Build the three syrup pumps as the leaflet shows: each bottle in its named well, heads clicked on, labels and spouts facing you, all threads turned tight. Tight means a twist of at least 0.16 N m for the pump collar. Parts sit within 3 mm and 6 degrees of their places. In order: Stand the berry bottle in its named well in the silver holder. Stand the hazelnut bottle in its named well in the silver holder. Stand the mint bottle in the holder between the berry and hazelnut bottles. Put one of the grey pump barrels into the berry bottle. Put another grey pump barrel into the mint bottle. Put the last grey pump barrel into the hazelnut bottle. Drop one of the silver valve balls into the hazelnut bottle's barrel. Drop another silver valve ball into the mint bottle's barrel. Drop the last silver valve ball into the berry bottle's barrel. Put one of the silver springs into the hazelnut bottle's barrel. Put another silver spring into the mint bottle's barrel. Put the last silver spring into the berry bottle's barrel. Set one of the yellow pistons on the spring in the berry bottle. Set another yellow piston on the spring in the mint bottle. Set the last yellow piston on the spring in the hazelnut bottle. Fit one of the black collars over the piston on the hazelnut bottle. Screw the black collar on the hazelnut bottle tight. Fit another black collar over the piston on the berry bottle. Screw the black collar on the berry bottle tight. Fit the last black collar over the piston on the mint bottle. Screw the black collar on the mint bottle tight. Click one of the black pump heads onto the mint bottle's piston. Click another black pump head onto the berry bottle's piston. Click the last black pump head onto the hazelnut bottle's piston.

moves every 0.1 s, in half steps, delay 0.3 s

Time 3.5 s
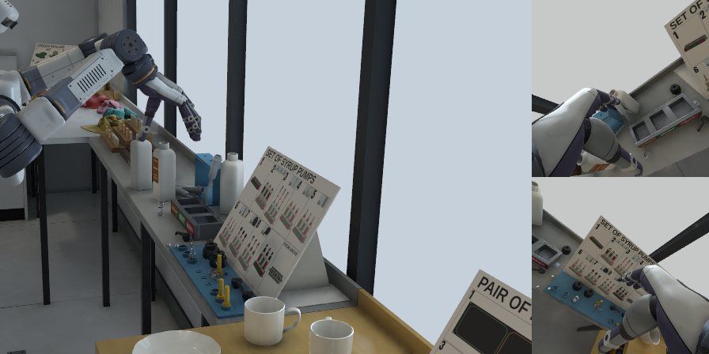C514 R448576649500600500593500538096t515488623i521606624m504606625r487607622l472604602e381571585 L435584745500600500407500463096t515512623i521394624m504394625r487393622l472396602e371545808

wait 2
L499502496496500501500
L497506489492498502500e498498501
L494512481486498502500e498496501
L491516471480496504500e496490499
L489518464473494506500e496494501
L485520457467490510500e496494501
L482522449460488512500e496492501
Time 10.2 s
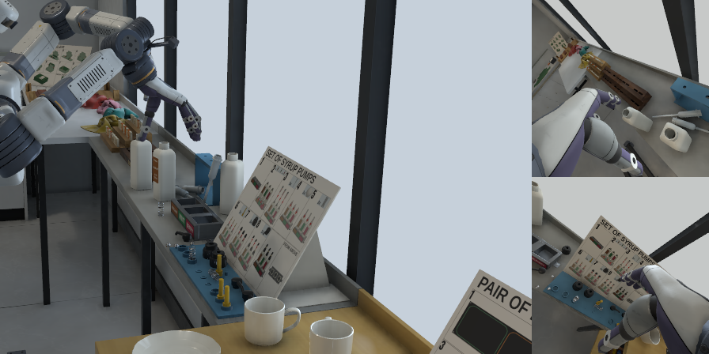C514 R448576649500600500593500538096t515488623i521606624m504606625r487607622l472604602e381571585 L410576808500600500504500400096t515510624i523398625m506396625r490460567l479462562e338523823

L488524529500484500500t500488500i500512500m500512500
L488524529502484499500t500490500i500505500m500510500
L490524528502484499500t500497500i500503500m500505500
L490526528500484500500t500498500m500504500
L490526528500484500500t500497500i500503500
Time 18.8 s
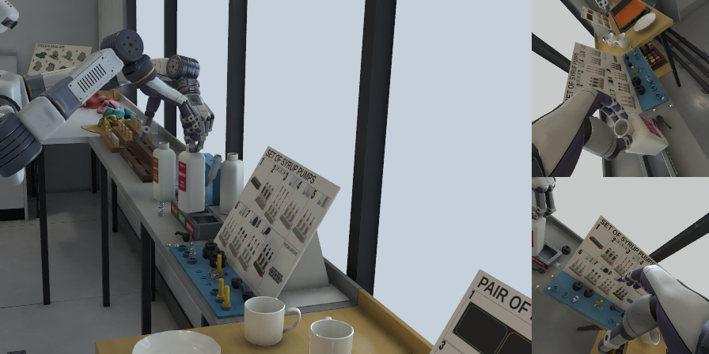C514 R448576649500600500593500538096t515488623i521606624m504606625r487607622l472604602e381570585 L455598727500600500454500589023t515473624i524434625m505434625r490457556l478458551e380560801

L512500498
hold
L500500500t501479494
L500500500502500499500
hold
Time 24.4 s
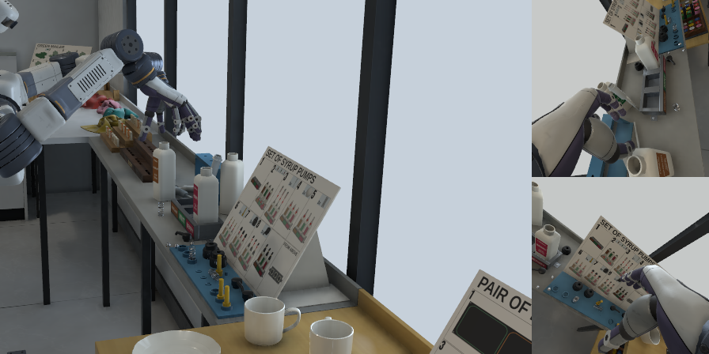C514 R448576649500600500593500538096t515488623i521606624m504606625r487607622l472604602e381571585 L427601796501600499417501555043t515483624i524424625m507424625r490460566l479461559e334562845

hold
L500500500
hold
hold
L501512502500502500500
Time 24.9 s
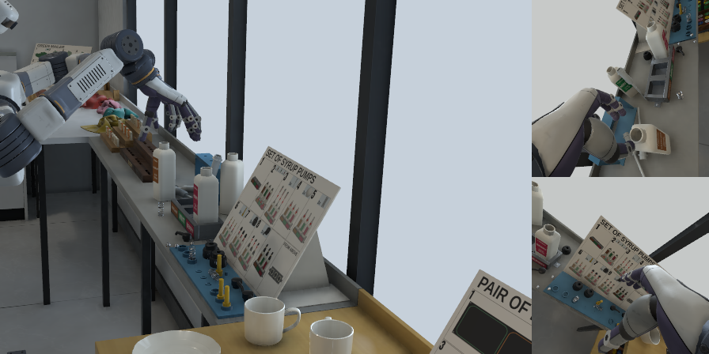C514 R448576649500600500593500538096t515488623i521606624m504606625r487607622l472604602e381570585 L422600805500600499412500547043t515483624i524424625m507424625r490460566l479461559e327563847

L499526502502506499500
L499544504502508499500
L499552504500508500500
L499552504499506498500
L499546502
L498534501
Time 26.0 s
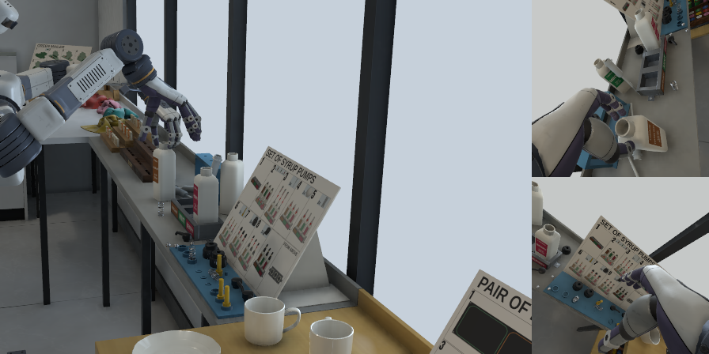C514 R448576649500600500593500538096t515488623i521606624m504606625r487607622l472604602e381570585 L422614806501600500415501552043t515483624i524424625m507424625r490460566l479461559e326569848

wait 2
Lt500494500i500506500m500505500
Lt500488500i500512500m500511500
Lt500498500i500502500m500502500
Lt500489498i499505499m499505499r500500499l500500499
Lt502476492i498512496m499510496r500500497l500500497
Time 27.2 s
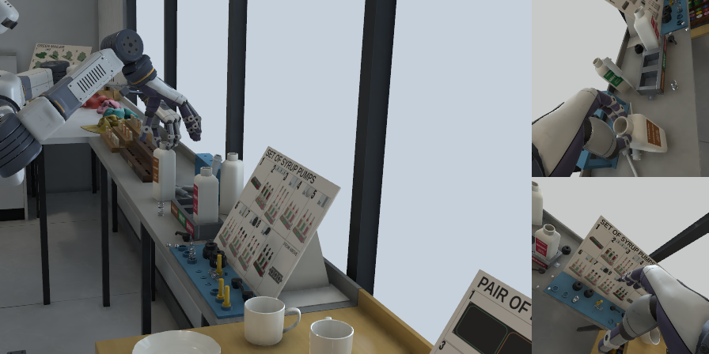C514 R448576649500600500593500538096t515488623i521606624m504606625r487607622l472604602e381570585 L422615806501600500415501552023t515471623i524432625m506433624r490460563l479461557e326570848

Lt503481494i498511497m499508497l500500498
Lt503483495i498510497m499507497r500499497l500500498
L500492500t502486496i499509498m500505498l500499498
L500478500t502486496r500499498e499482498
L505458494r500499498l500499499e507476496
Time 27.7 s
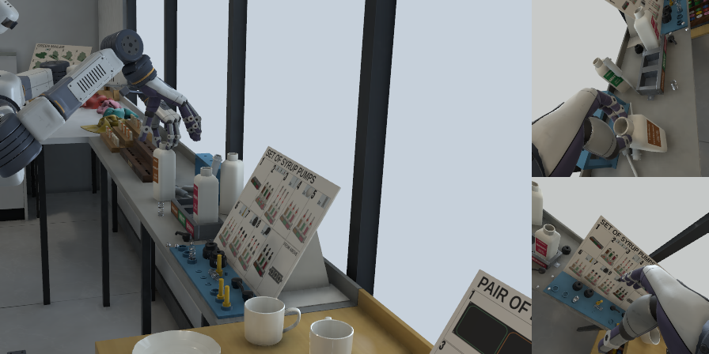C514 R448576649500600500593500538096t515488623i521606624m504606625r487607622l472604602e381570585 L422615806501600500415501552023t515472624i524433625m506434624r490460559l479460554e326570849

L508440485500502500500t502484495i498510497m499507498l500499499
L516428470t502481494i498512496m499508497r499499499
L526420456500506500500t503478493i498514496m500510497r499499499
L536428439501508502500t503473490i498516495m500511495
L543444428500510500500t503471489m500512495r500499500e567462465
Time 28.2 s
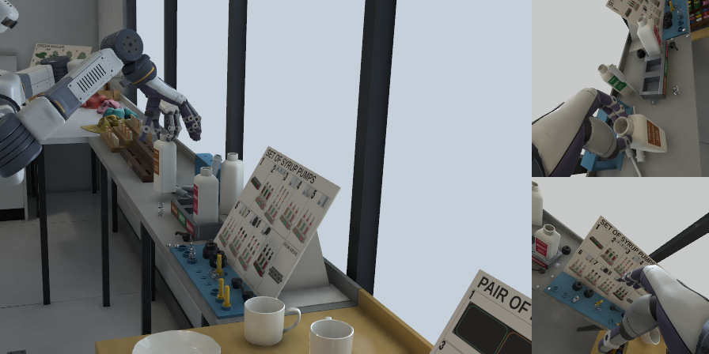C514 R448576649500600500593500538096t515488623i521606624m504606625r487607622l472604602e381570585 L423606804501600500415501553024t515472624i524432625m506434624r490458556l478459551e327566848

L548468418500510500500t503472489
L551484413499512498500
L552502409500512500500t503473490m499511496
L552516411500512500500t503475491
L548528418499510498500t503476492i498515496m500510497e567500452
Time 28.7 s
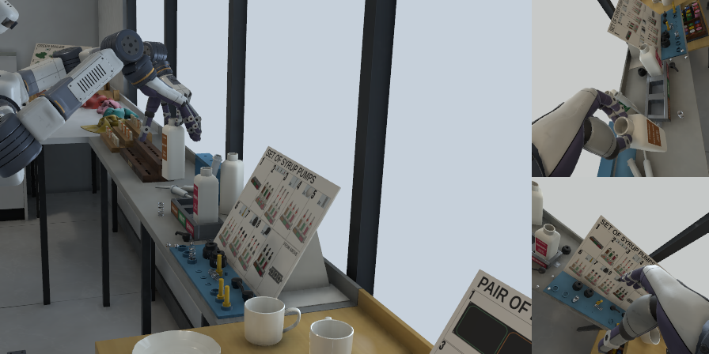C514 R448576649500600500593500538096t515488623i521606624m504606625r487607622l472604602e381570585 L433592788500600500419500559023t515472624i524433625m506434624r490457556l478458551e341558841

L540536431499508498500t503477492i498514496m500509497
L529536450499506498500t502478493
L519530465t502480493i498513496m500508496
L511518482499502498500t502481494m500508497
L504508493m500507497
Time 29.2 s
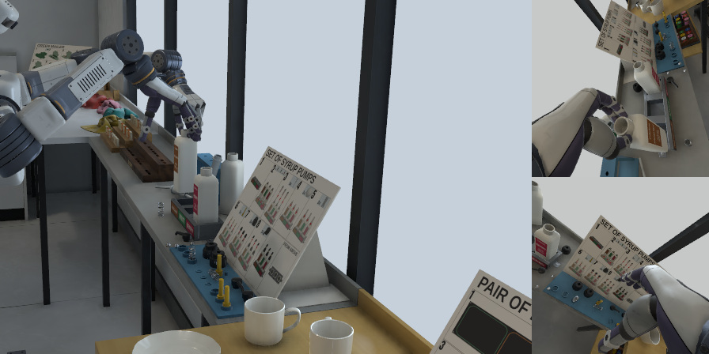C514 R448576649500600500593500538096t515488623i521606624m504606625r487607622l472604602e381570585 L444597769501600500424500565023t516472624i524432625m506434625r490457556l478458551e358558830

Lt502479493m500508497
Lt502478493
Lt502477493i498514496m500509497
L500500500500502500500t503476492
L502508501500504500500
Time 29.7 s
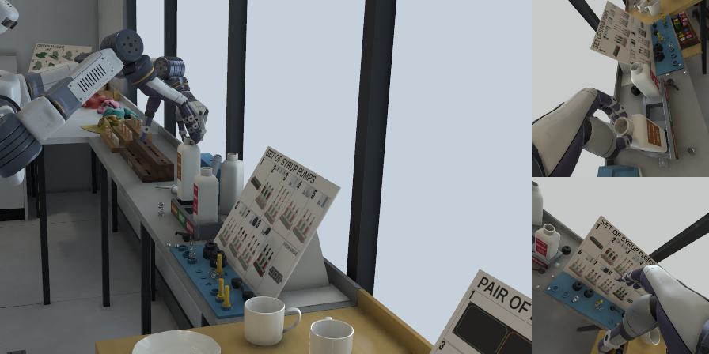C514 R448576649500600500593500538096t515488623i521606624m504606625r487607622l472604602e381570585 L447601765501600500426501567023t515472624i524433625m506434624r490457556l478458551e361560827

L503518503498506501500t503477492
L503526503
L501530504
L501540502
L500544500t503478493
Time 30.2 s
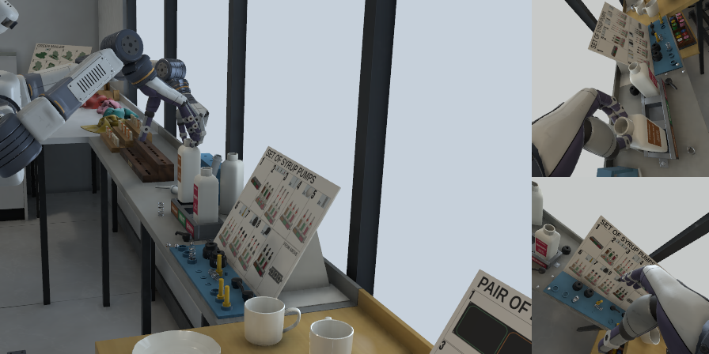C514 R448576649500600500593500538096t515488623i521606624m504606625r487607622l472604602e381570585 L447603765501600499428501569023t515472624i524433625m506434625r490457556l478458551e362561827

L499540498
L498528501e499506502
L498514501
hold
L500502500
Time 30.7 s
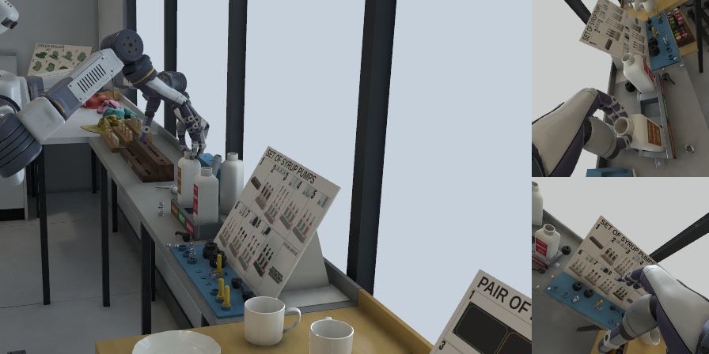C514 R448576649500600500593500538096t515488623i521606624m504606625r487607622l472604602e381571585 L447613765501600499428501569023t516472624i524433625m506434625r490457556l478458551e362567828

hold
hold
Lt501489497i499507498m500504498
Lt499500500i500501500m500501500
Lt500502500i500498500m500498500
Lt500504500i500496500m500496500
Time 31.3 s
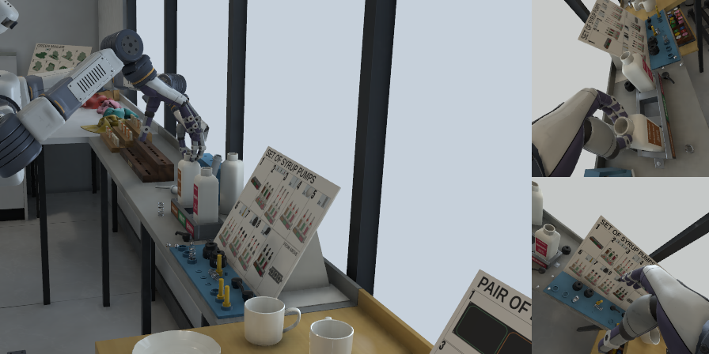C514 R448576649500600500593500538096t515488623i521606624m504606625r487607622l472604602e381571585 L447614765501600499428502569023t516472624i524433625m506434625r490457556l478458551e362566828

Lt500510500i500490500m500490500r500501502l500501501
Lm500491500r500500504l501503503
Lt500506500i500496500r500501503l501502505
Lm500498501r500502506l500501503
Lr500502505l500500502
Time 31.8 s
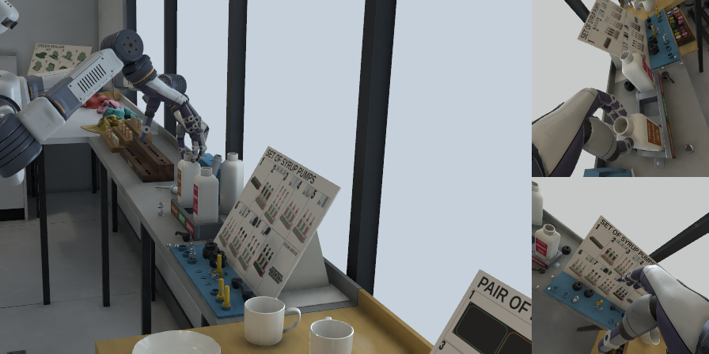C514 R448576649500600500593500538096t515488623i521606624m504606625r487607622l472604602e381571585 L447614765501600499428501569039t515480624i524425625m506427625r490458557l478459552e362567828

Lr500501505l500499503
Lr500500502
Lr500500502l500500502
Ll500500501
hold
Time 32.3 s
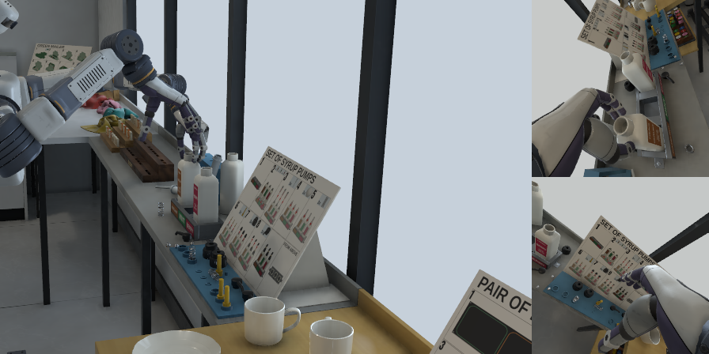C514 R448576649500600500593500538096t515488623i521606624m504606625r487607622l472604602e381570585 L447614765501600499428501569046t515484624i524423625m506423626r490460565l478460557e362567828

R501500502 Ll501500501
R499502504504502501500
R498504509509502503500
R498506515514504506500
R498508521517504509500
R498508528522506512500
R497508532528508517500
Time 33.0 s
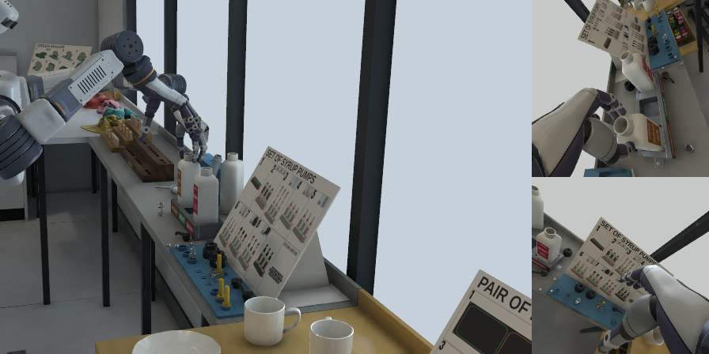C514 R448576650499600503593500537096t515488623i521606624m504606625r487607622l472604602e381571585 L447614765501600499428502569046t515484624i524423625m506423626r490460566l479460559e362567828

R496508537533512519500
R496508543536514522500
R496506547541514525500
R496502549545516530500
R495498552548518535500
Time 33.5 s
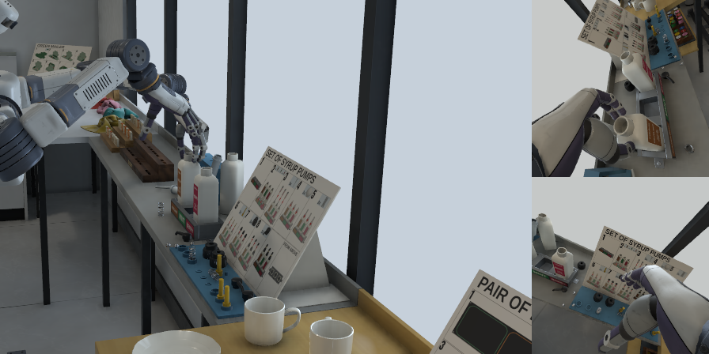C514 R447578659487596526595504530096t515488623i521606624m504606625r487607622l472604602e382572585 L447614765501600499428501569046t515484624i524423625m506423626r490460566l479460559e362566828

R497492553552522541500
R500488554556524546500e507524504 Le499500498
R503484551557526552500e510526505
R507476552562528561500e512526505
R515472548563530569500e512522505
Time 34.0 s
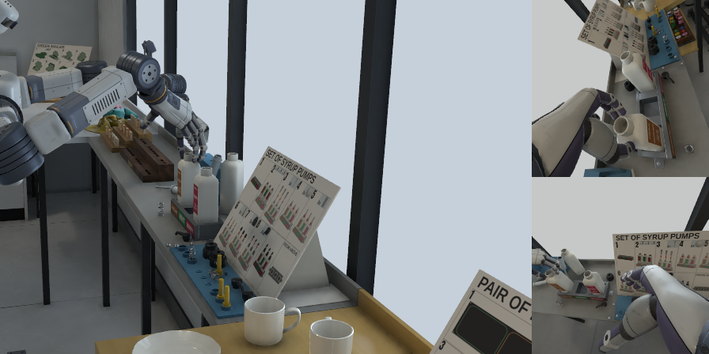C514 R445577673470571564595522520096t515488623i521606624m504606625r487607622l472604602e382574585 L447614765501600499428501569046t515484624i524423625m506423626r490460566l479460559e362566828

R521468542562530573500e510522505
R528464536564528579500e512520507
R535464531566528587500e507518504
R539458526568524594500e510518505
R536452521570520600500e511516507
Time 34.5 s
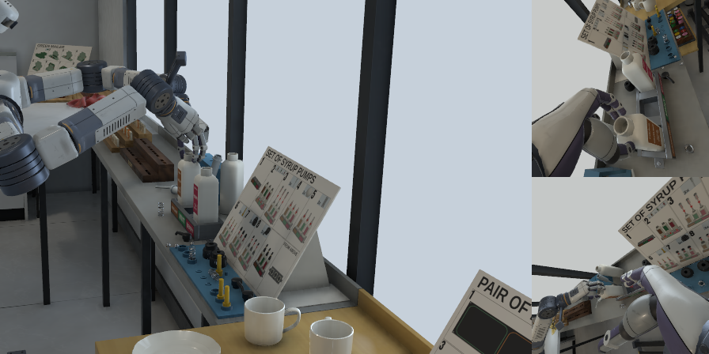C514 R447569685466517592580557519096t515488623i521606624m504606625r487607622l472604602e384580586 L447614765501600499428501569046t515484624i524423625m506423626r490460566l479460559e362566828

R530444516568510601500e513516509
R521442513566502599500e511514507
R516438510563494598500e513512509
R513444509561490598500e511510507
R517450507560484601500e513508509
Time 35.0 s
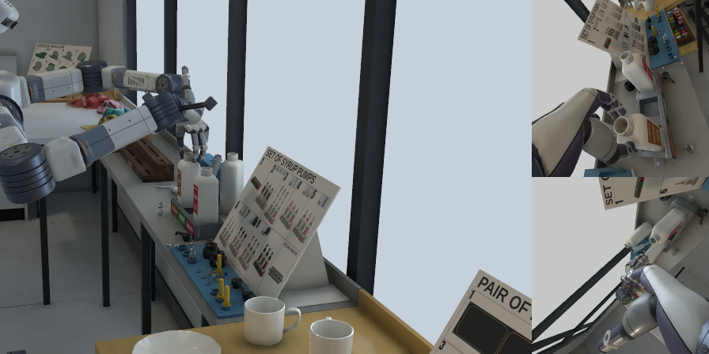C514 R458553691505442581519581556096t515488623i521606624m504606625r487607622l472604602e387585588 L447614765501600499428501569046t515484624i524423625m506423626r490460566l479460559e362566828

R517460507559480605500e513506509
R519472509557474606500e516508512
R519482513556470608500e516508512
R518492518553466612500e516508512
R516502524551464614500e519504513
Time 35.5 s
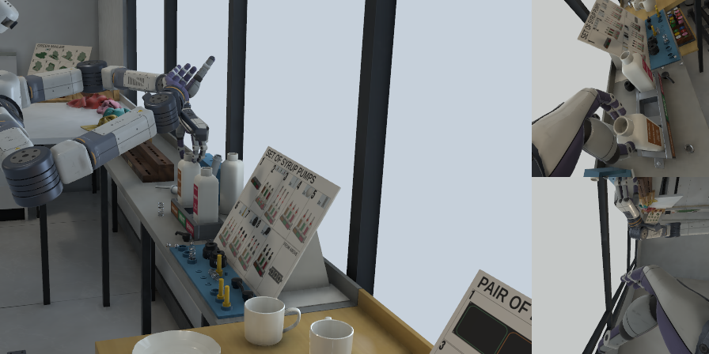C514 R464541692556435551457530585096t515488623i521606624m504606625r487607622l472604602e390587590 L447614765501600499428501569046t515484624i524423625m506423626r490460566l479460559e362566828

R519512534547466613500e524506518
R526522553536476604500e538512530
R540528571513494576500
R548526584482514537500e572510564
R546520590458524506500e577502575
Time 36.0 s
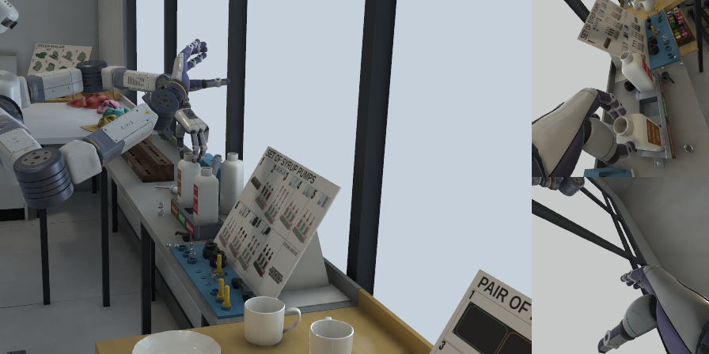C514 R470543698584485552449443565096t515488623i521606624m504606625r487607622l472604602e395588593 L447614765501600499428501569046t515484624i524423625m506423626r490460566l479460559e362566828

R533514595443522490500e577486581
R518508593436520482500e572470585
R505502591430516477500e567454588
R495496585426514476500e558440589
R489496574422512478500e550430589 Le500502500
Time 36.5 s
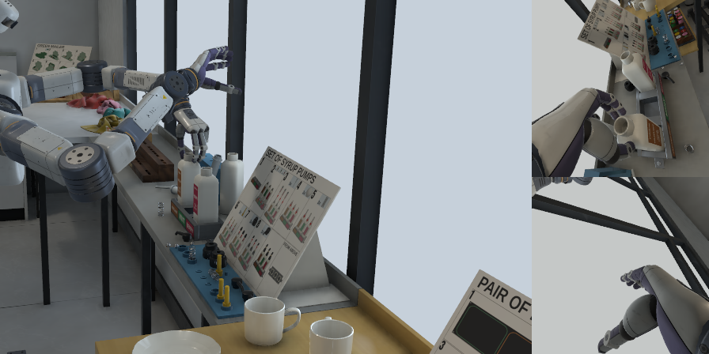C514 R479549716589514543470447579096t515488623i521606624m504606625r487607622l472604602e412589609 L447614765501600499428501569046t515484624i524423625m506423626r490460566l479460559e362566828

R486498558421510480500e538422585
R489504539418510485500e528424577
R492500521417510490500e517414576
R487504506419510495500e508418569
R483508491425512508500e499414565
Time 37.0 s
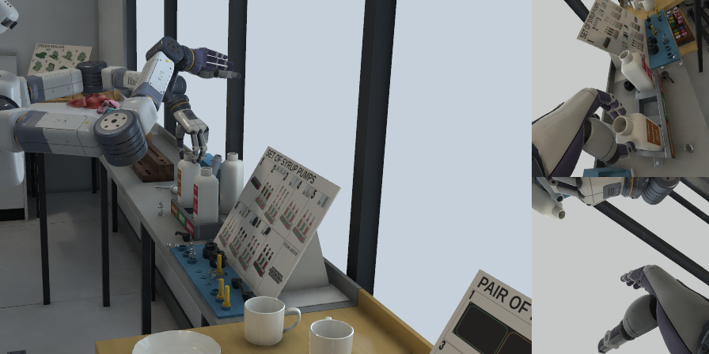C514 R478550736596517520477516596096t515488623i521606624m504606625r487607622l472604602e425574631 L447614765501600499428501569046t515484624i524423625m506423626r490460566l479460559e362567828

R477524480455524537500e494430550
R478546477495536558500e495462526
R485558484528542565500e499496504
R489558491543544560500e503516489
R490552495547544557500e504524484
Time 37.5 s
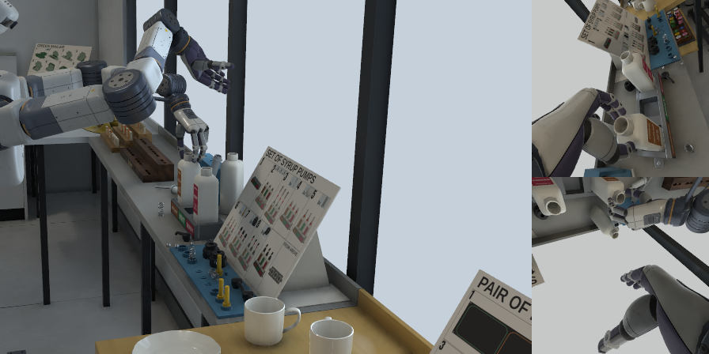C514 R474554734594533495482562576096t515488623i521606624m504606625r487607622l472604602e427555647 L447614765501600499428502569046t515484624i524423625m506423626r490460566l479460559e362566828

R487542500543542554500e503524482
R486536502538540551500e501520483
R487532504535538548500e500516485
R489528503533538546500e499516484
R490522503530536545500e499516484
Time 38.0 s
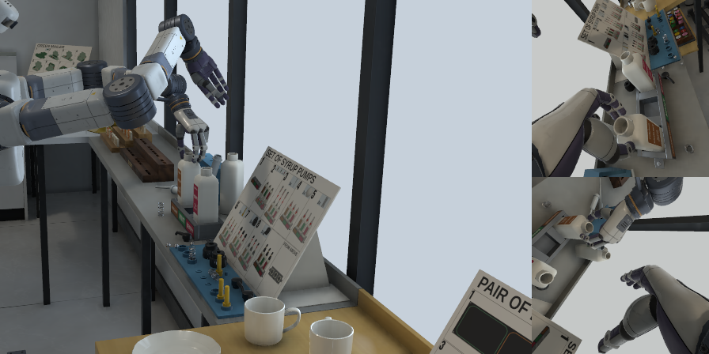C514 R470567732565574485490528595096t515488623i521606624m504606625r487607622l472604602e427557645 L447614765501600499428501569046t515484624i524423625m506423626r490460566l479460559e362566828

R489516503528532544500
R489514503525530541500
R490512503522528537500
R495510504519526534500
R495508504516524531500e500510492
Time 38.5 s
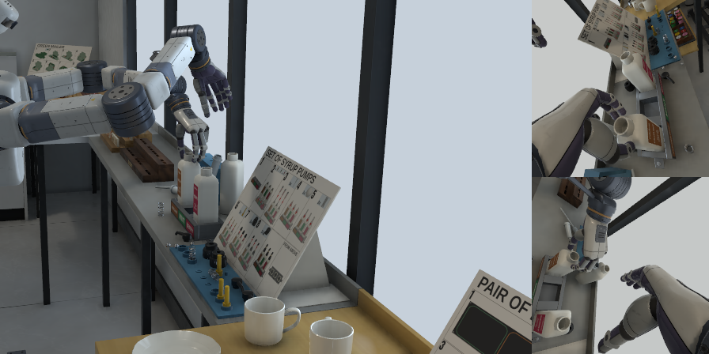C514 R465575734524597496517500598096t515488623i521606624m504606625r487607622l472604602e427561642 L447614765501600499428502569046t515484624i524423625m506423626r490460566l479460559e362566828

R495504504514522527500e497502489
R496504501511518524500
R498502501510516520500
R499500502507512517500
R499500502506510513500
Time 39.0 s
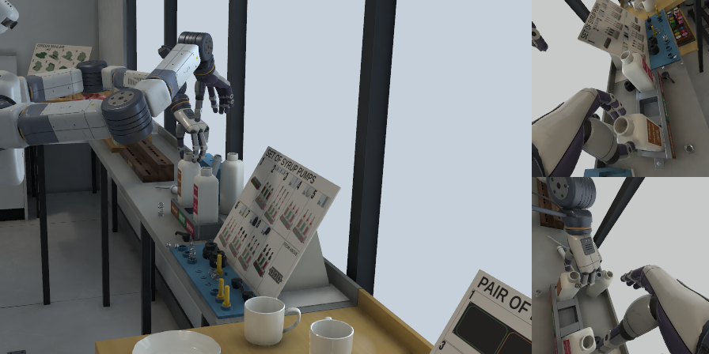C514 R462577735497600508539494592096t515488623i521606624m504606625r487607622l472604602e427564640 L447614765501600499428501569046t515484624i524423625m506423626r490460566l479460559e362566828

R498500501505506509500
R498502501504504505500
hold
R500500500
hold
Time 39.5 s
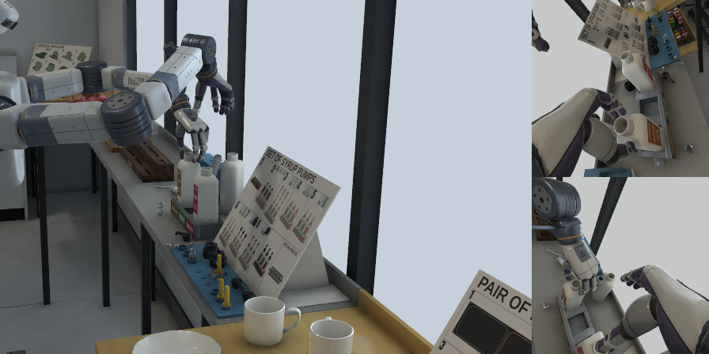C514 R462577735487598514547494588096t515488623i521606624m504606625r487607622l472604602e427565639 L447614765501600499428502569046t515484624i524423625m506423626r490460566l479460559e362567828

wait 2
Ri501500500r500492501l500498501
Ri502500500m501500500r500462496l502480507
Ri502500500m502500500r502438471l505449498
Rr502448450l507439471
Rr503476452l505461452
Rl502487463
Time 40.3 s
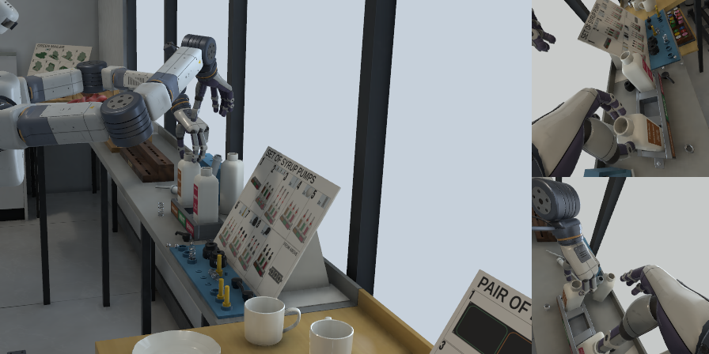C514 R461577735486598515548494588096t515488623i522605624m505606625r487579621l473590608e427566638 L447614765501600499428501569046t515484624i524423625m506423626r490460566l479460559e362567828

Rl500501486
Rr500500498l501500498
R500504506501498502500t500511501i500485501m500488500l500501497 L500492500
R503510518501496502500t500512501 L500476500
R504516526501494502500t500514501i501488500m500488500 L494462516500498500500
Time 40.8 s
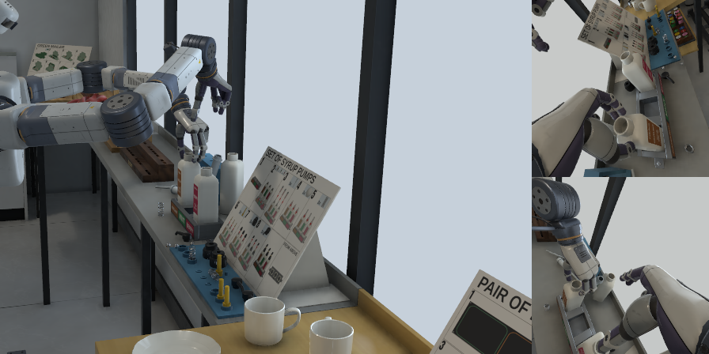C514 R461577735486598515548494588096t515488623i523606624m506606625r490540567l479539563e427566638 L447614765501600499428501569046t515484624i524423625m506423626r490460566l479460559e362567828

R505520532501494502500t500512500i501489500m500488500 L484456543501492502500
R505520532501492502500t500512500i500488500m500488500 L473456571501488502500
R504520534502492501500t500512500i500488500m500488500 L465456586500486500500e442480543
R505518532502492501500t500511500i500489500m500488500 L464460595500484500500e436478543
R505520532502494501500t500510500i500495500m500489500 L462462595501484502500
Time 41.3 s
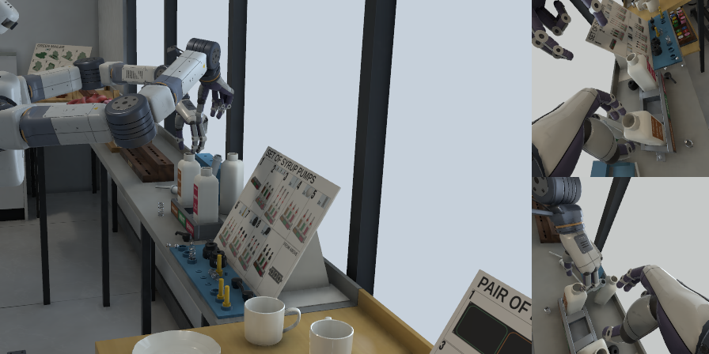C514 R462580740484598515544494589066t515506625i524585626m506588625r490540566l478539560e428567642 L445607770500600499425501567046t515484624i524423625m506423626r490460566l479460559e359564830

R505522532501494502500t500503500i500496500m500495500 L464460595501484502500
R505520532501494502500t500503500m500497500 L462460595501484502500
R505518532501492502500t500501500 L465462592501484502500
R505520532502492501500t500509498i499495499m500495498r500500498l501500499 L467466583501484502500e450492521
R504520532502492501500t500503499i500498499m500498499r500500499l501500500 L476472566500488500500e460490514
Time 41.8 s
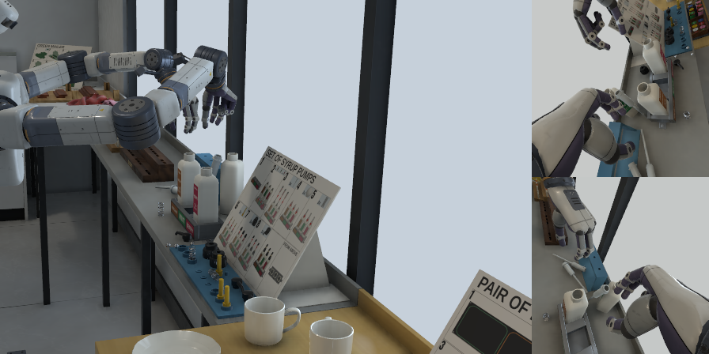C514 R463585748482597515539493592039t515519625i524573626m506573625r490540566l478539560e430569649 L436597793501600500417501556046t515484624i524423625m506423626r490460566l479460559e344561840

R505520532502494501500t500500501i500501500m501501500 L482480545500492500500
R505520532500494500500t500497501r500500501 L491490526501496502500
R505520532501492502500
R505522532501492502500 L499500502
R505522532502492501500
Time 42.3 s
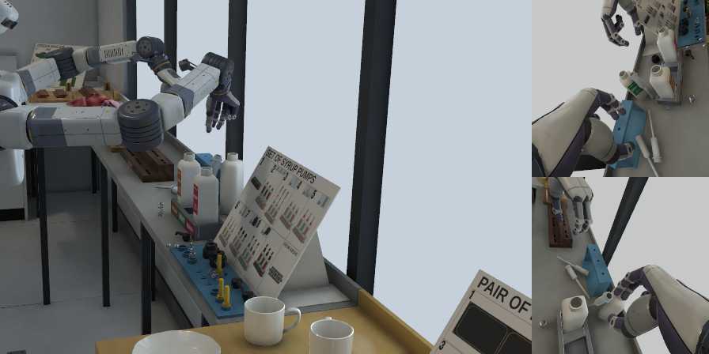C514 R464590756479597515533493594033t515523624i524570625m506571625r490540566l479539559e431572657 L429590810500600499412500547046t515484624i524423625m506423626r490460566l479460559e333559845

R505520532502494501500 L500500500
R505518532501494502500
R505520532501492502500
R505520532501492502500
R505520532502494501500
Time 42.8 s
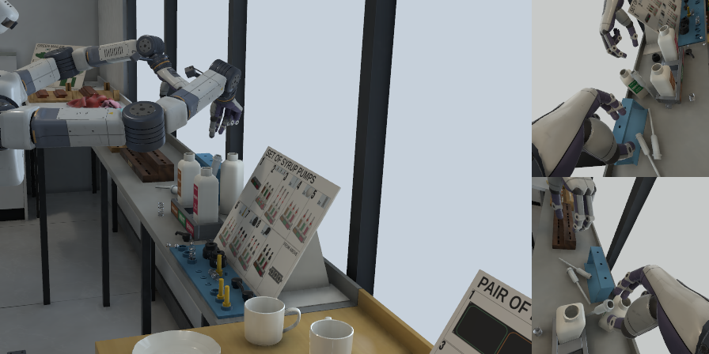C514 R466595764477596514527492596035t515522624i524571625m507572625r490540566l479539560e431574666 L429590810499600500412499547046t515484624i524423625m506423626r490460566l479460559e332559845

R505518530502494501500
R503514522
R502506512500498500500
hold
hold
